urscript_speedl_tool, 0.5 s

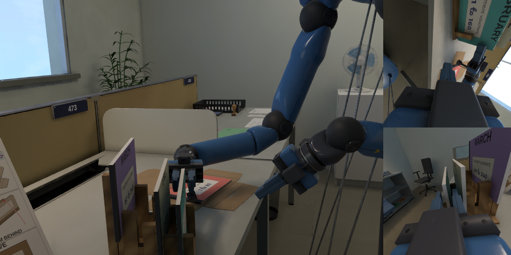R -31 301 811, -2 0 -100, -100 -1 2, 26. L 150 319 792, -71 64 28, -59 -77 25, 0. Base. Camera 1176, -1 20 98, 100 4 0

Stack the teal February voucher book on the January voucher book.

speedl(in_tool([0.007, 0.000, -0.002, 0.00, 0.00, 0.00]), a=5) # right
rq_move(254) # right
speedl(in_tool([0.000, 0.000, 0.000, 0.00, 0.00, 0.00]), a=5) # left
rq_move(255) # left
set_base([0.000, 0.000, 0.000])
